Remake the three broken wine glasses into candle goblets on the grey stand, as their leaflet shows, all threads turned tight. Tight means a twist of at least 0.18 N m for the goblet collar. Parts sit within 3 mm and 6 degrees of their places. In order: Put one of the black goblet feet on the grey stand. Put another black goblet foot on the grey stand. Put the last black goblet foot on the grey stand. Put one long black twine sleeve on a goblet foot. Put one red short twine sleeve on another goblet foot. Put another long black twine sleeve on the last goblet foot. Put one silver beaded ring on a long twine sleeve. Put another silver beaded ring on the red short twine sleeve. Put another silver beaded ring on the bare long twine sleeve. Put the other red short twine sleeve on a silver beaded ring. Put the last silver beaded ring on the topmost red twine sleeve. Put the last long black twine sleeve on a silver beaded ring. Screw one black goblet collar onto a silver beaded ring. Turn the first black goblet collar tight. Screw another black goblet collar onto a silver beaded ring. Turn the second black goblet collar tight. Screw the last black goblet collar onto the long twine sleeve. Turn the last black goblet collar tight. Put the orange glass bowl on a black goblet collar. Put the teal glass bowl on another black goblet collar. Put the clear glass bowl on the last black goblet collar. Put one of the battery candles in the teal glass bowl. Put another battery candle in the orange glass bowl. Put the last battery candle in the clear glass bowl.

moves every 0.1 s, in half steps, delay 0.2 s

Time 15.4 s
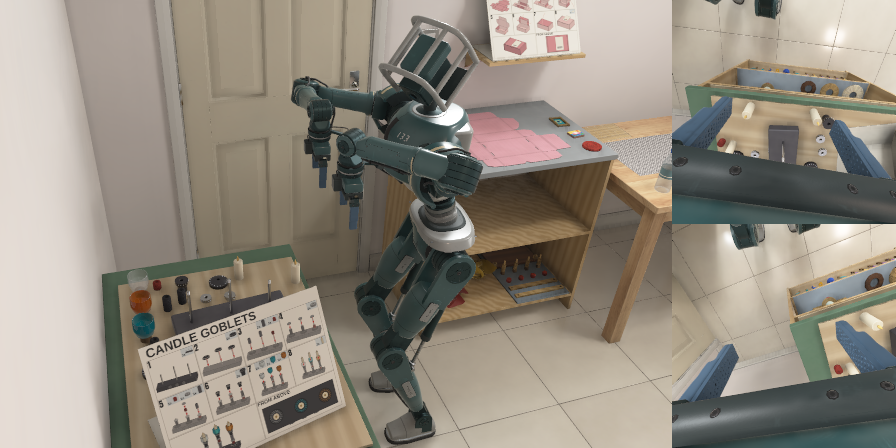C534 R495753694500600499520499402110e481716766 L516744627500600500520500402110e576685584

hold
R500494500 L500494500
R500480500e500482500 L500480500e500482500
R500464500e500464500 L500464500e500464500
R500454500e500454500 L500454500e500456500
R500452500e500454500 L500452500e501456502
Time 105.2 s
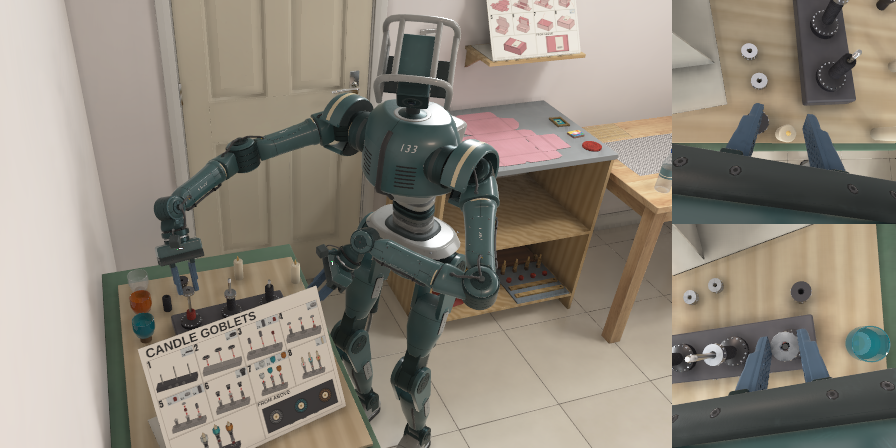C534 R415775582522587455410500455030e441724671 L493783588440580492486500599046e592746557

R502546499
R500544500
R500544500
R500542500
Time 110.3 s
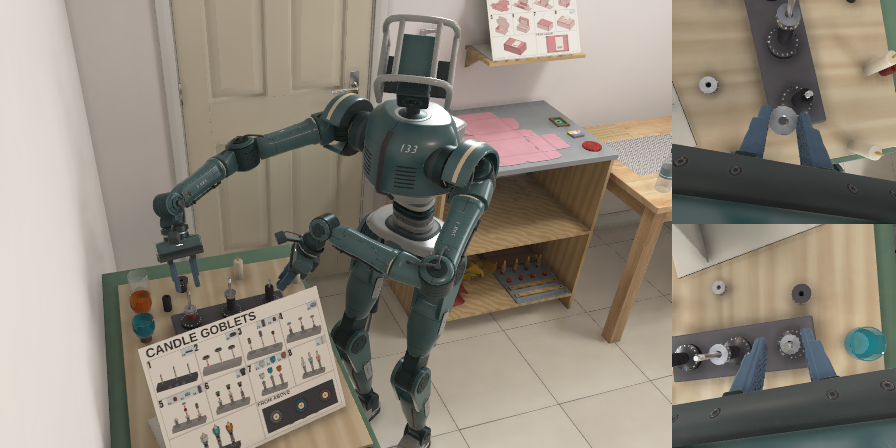C534 R415773582523587455410500456038e441723670 L472779599450586502504500600030e566742562

L493490512
hold
hold
hold
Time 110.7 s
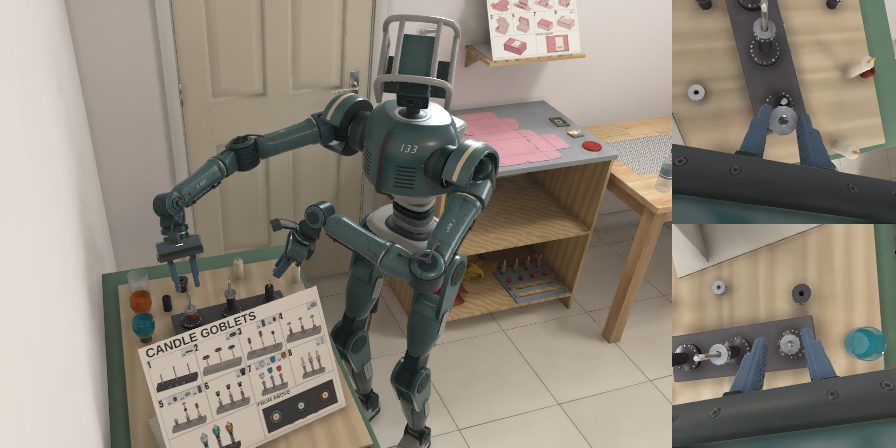C534 R415772582523587455410500456038e441723670 L469775604450587503506500600030e561740564

hold
hold
L499502498
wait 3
L485504501
L470508503
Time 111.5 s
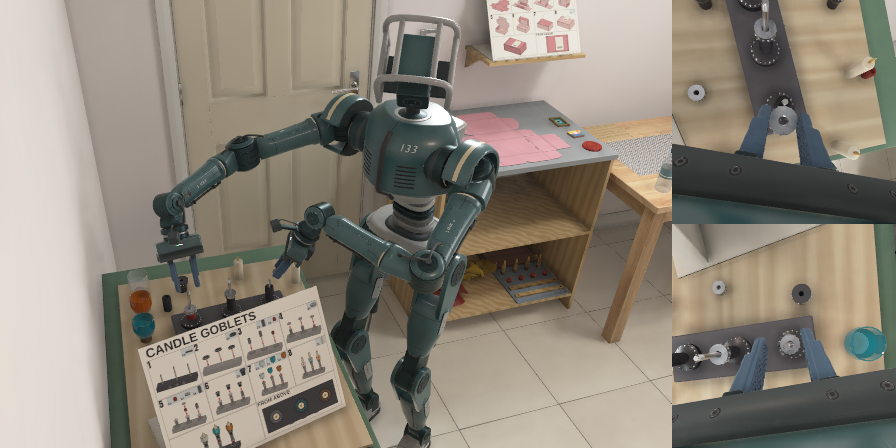C534 R415773582523587455410500456038e441723670 L469775604450587503506500600030e561740564

L470510503
L479512503
L489514501
L498514501
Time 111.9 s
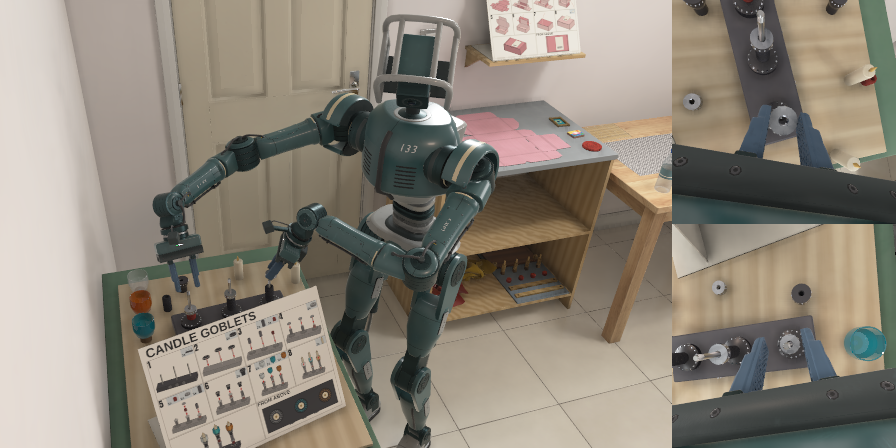C534 R415773582523587455410500456038e441723670 L464777604450587503506500600030e557740566

L500518500
L500518500
L500512500
hold
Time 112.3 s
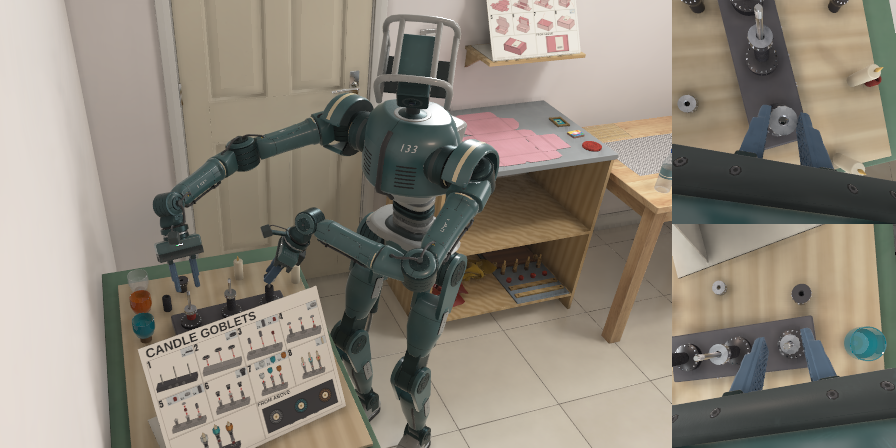C534 R415772582523587455410500456038e441723670 L463781604450587503506500600030e557742567

hold
hold
L502512499
L502522499
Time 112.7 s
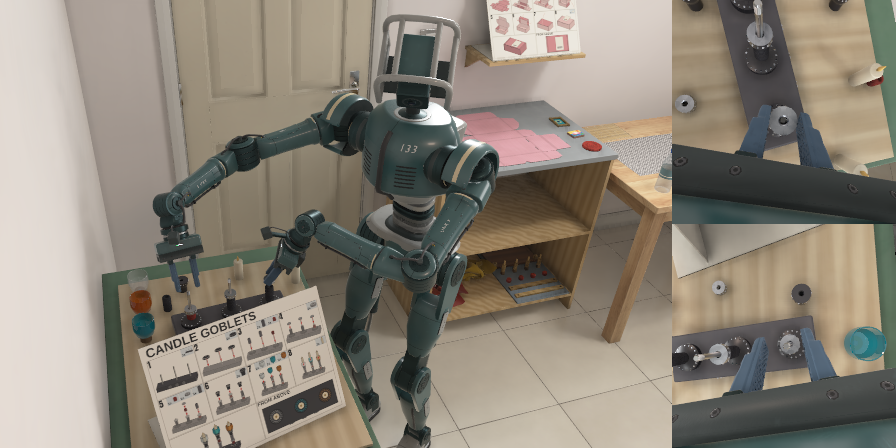C534 R415773582523587455410500456038e441723670 L463782604450586503506500600030e557743568

L502520499
L502510499499500498515
L502506499
L500502500
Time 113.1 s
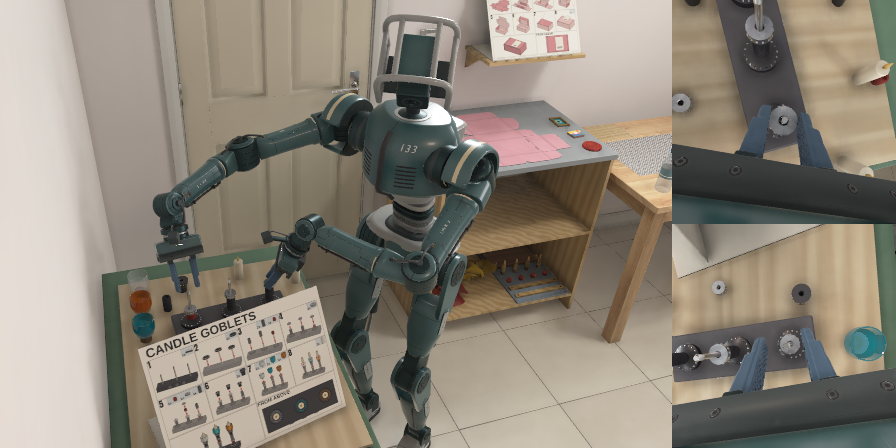C534 R415773582523587455410500456038e441723670 L463785604450586503506500600033e557744568

hold
hold
hold
R508502525 L500474500
R516502552 L501450497503498501500
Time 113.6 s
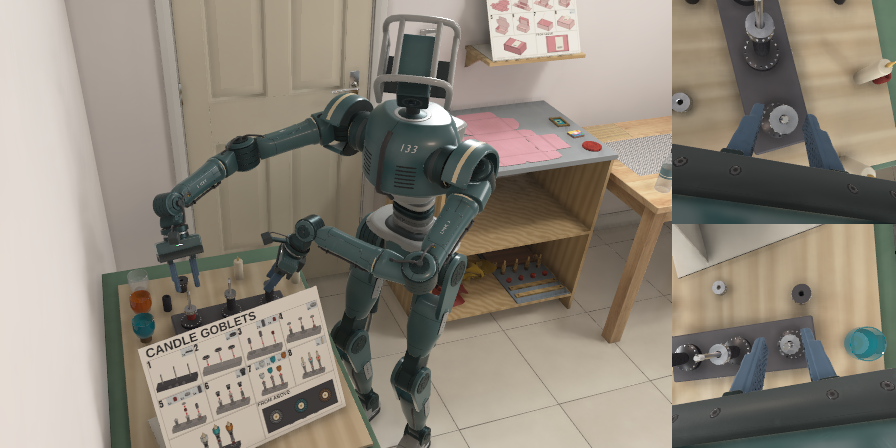C534 R415773582523587455410500456038e441723670 L463786604450587503506500600045e557744568

R524502577498500501500 L502442490500488500500
R531502592498502501500e474496621 L505450478500476500500
R532504600500506500500 L502468463500472500500
R533504597502512499500 L501492451500472500500
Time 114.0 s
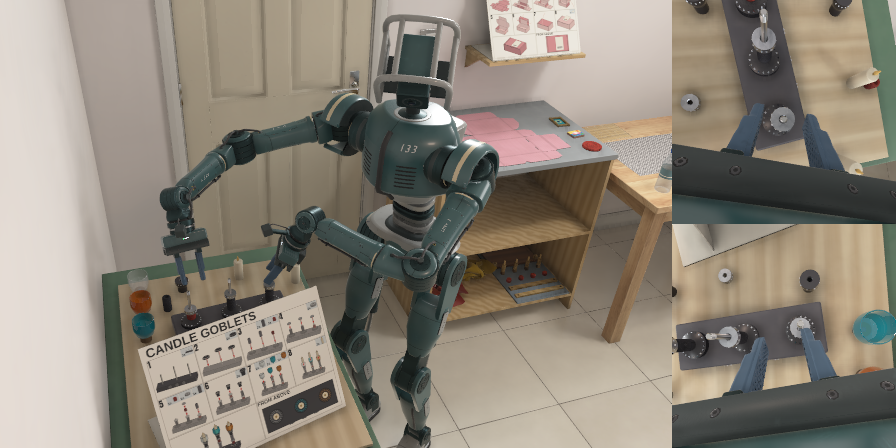C534 R418773591522587455410499456038e436724685 L463777603450587501502500600045e557741567

R532504595501514497500 L499512443500470500500
R531502598499516498500 L498528436502470499500
R530506599500518500500 L498542430500476500500
R531510596502518499500 L496552427500484500500
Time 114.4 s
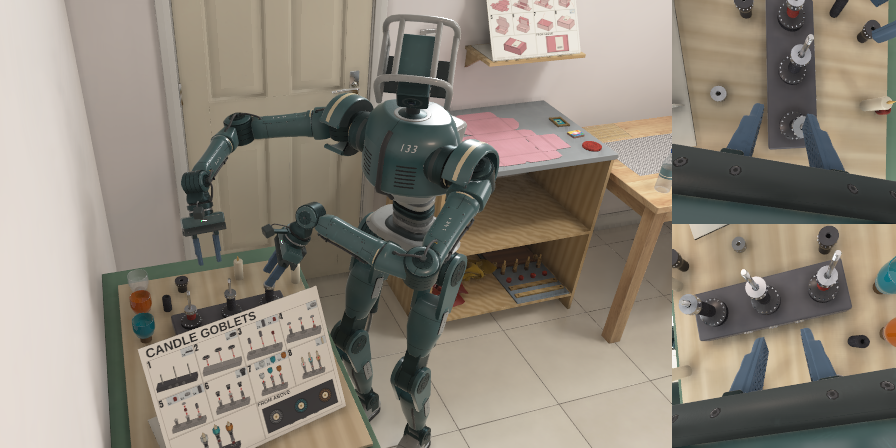C534 R425773613518587453407499463038e434722711 L464774593451586490480500598045e558739565

R531520592501516497500 L493558426
R529530588499516498500 L493560426
R526546578500516500500 L495558434
R522558565502516499500 L495550443498500501500
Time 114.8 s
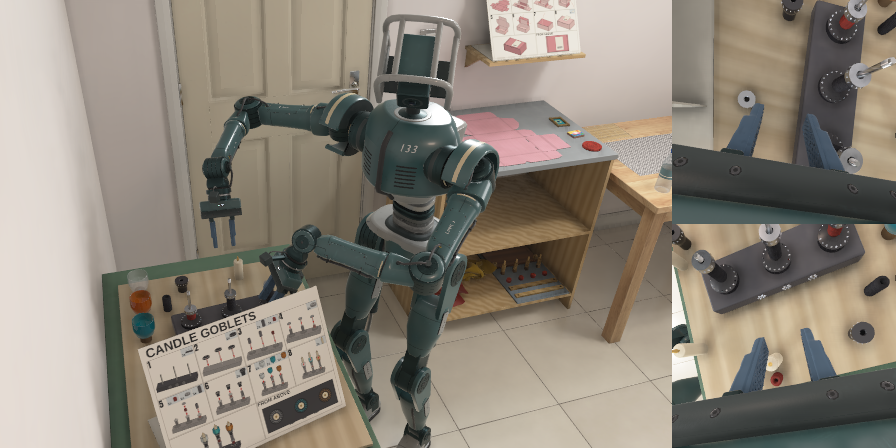C534 R431776634511587451403499476038e440719734 L463785577452587485468499595045e561743565

R514568544502514499500 L496538455
R509568524500512500500 L498524472
R505554511500510500500 L498512487
R501534502500506500500
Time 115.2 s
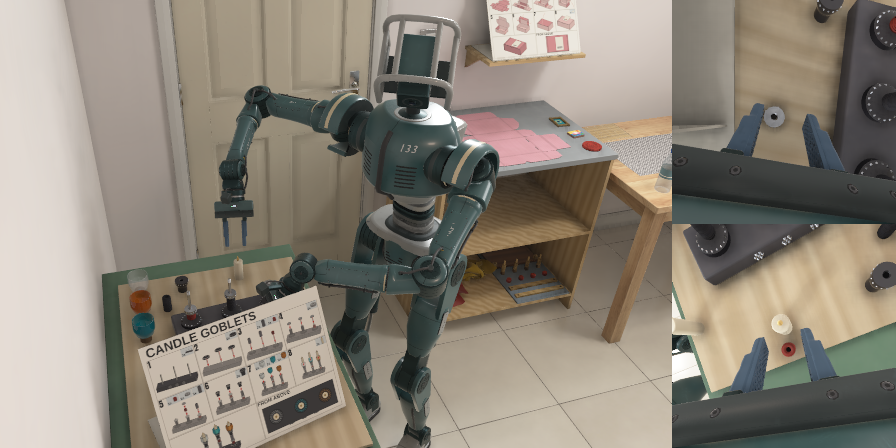C534 R436790649505587450401499489038e446717745 L462796564452587484468499595045e563746565

R500516500
R500506500
hold
hold
